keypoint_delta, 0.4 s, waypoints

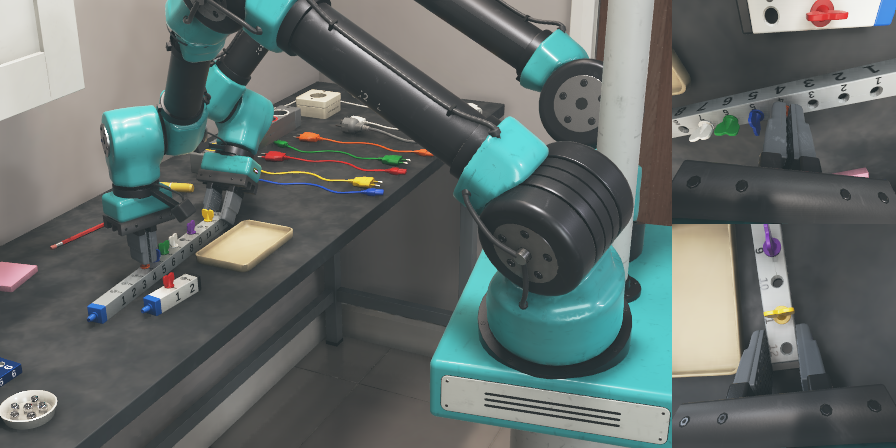R -222 690 1636, -25 78 -58, -92 0 40, 25. L -315 664 1428, 0 100 0, -74 0 -67, 3. Camera 714, -1 40 92, 100 3 0

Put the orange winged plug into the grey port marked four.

R500501500477500508522500489 L500500500488500496512500504
